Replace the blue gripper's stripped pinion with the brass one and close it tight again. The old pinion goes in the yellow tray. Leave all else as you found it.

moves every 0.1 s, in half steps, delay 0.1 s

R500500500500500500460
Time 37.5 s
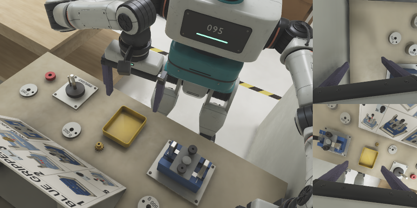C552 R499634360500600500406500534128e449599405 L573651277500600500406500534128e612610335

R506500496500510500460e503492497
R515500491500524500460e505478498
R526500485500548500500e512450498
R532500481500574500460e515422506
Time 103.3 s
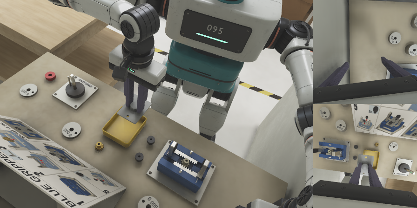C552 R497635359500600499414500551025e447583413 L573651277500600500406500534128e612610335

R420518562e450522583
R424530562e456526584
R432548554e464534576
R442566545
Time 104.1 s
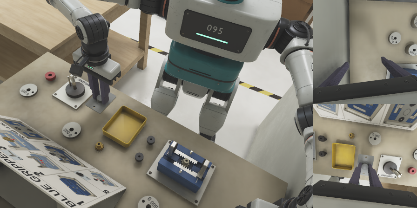C552 R472661378500600501414499551025e433599440 L573651277500600500406500534128e612611335

R497558503
R498538499
R500522500
R500512500498500499515
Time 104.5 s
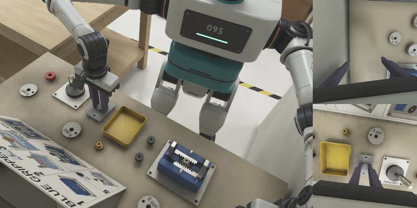C552 R472670378500600501414499551025e432602441 L573651277500600500406500534128e612611335

R500506500498500499514
R500502500500500500500
hold
hold
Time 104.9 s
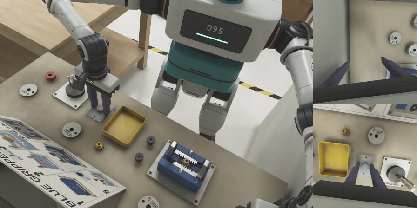C552 R472671378500600500414500551039e432603442 L573651277500600500406500534128e612611335

hold
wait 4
R500486500
R500470500500500500494e503482499
R503446499
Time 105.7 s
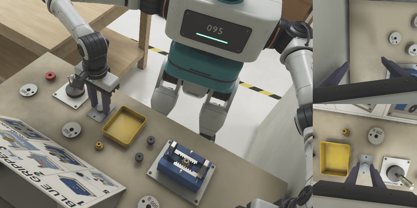C552 R472668378500600500414500551039e432601442 L573651277500600500406500534128e612611335

R506424496
R516410487500500500497
R529406477
R546416463
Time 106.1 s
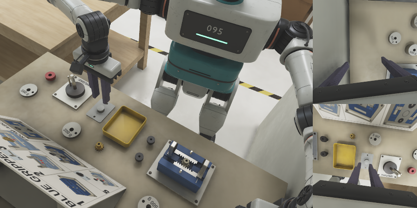C552 R476649375500600500414500551030e434594437 L573651277500600500406500534128e612611335

R559432453
R571454443e538456418
R578470437
R582486434
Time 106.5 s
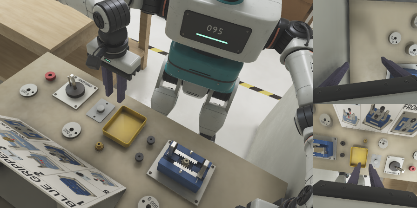C552 R491638363499600500414499551030e443585419 L573651277500600500406500534128e612610335

R583496435
R584500433
R584500433
R582500432e574486431
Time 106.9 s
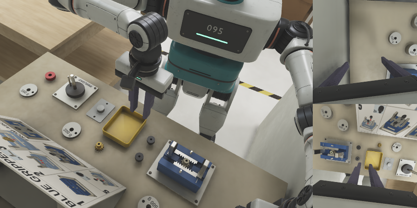C552 R512637347499600501414499551030e457582401 L573651277500600500406500534128e612611335

R582500432e578488437
R582502432498500499500e583496441
R582506434e584502448
R579512435
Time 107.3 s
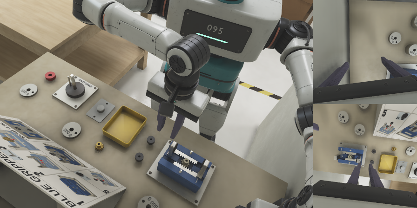C552 R528638335500600501414499551030e477581388 L573651277500600500406500534128e612611335

R572522441
R547540459
R522550479
R504542491
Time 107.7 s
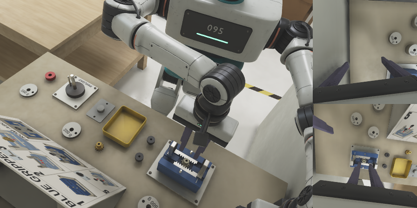C552 R540647326499600501414499551030e490585381 L573651277500600500406500534128e612611335

R499526497
R500512500
hold
hold
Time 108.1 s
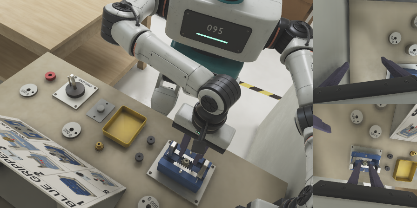C552 R540649326500600500414500551030e489587381 L573651277500600500406500534128e612610335

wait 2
R498510499
R498522499
R499530502
R500532500
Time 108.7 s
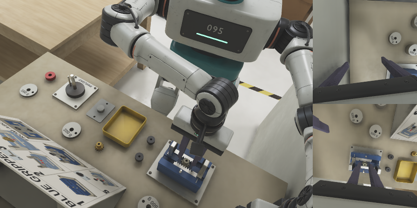C552 R539654326500600500414500551030e488589381 L573651277500600500406500534128e612611335

R500526500
R500518500
R500510500
hold
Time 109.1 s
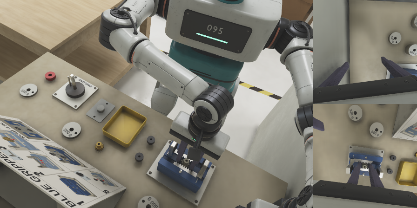C552 R539657326500600500414500551030e488591380 L573651277500600500406500534128e612611335

hold
R500500500500500500494
hold
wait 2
R500500500500500500494
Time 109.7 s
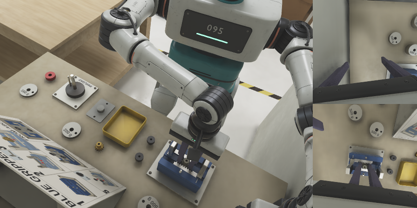C552 R539657326500600500414500551024e488591380 L573651277500600500406500534128e612611335

hold
R500500500500500500494
hold
R500498500500500500495
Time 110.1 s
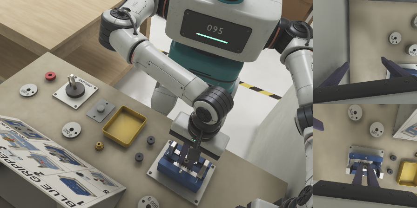C552 R539657326500600500414500551014e488591380 L573651277500600500406500534128e612611335

hold
R500500500500500500495
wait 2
R500492500
R500482500
R500476500
